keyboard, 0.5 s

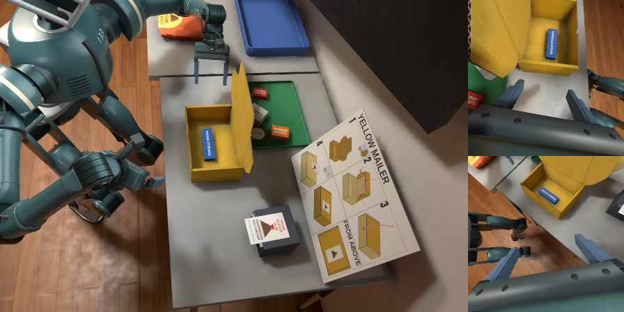R -138 829 453, 28 82 50, 87 -1 -48, 110. L 31 937 868, 2 82 -57, -100 1 -2, 84. Base. Camera 1060, 10 85 52, 99 -12 0

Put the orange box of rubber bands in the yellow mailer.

L> d97 f1 w14 e3
